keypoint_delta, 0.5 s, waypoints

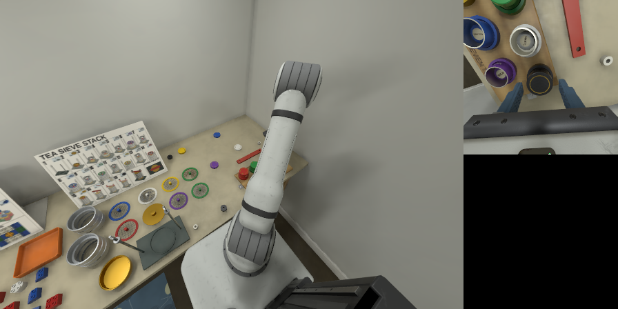R 255 657 619, 0 100 0, -35 0 94, 62. Base. Head -33 48. Camera 735, 0 75 67, 100 0 0

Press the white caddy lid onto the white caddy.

R321507579521499510478500486
